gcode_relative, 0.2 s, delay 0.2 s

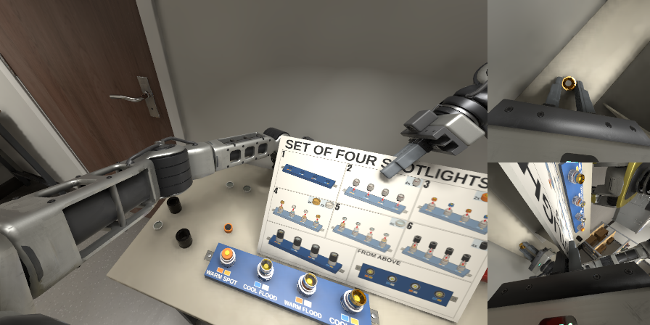R 460 -175 241, -39 56 -73, -86 6 50, 3. L 592 -29 18, 20 -41 -89, -89 -45 1, 25. Base. Camera 121 22 509, 71 20 -67, 27 -96 0

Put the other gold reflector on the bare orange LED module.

T1 G91 G1 X-0.5 Y0.8 Z-0.1 A0.0 B-0.1 C0.3 S0.2
T2 G91 G1 X-14.3 Y18.4 Z19.2 A-0.7 B-0.6 C-3.8 S19.2
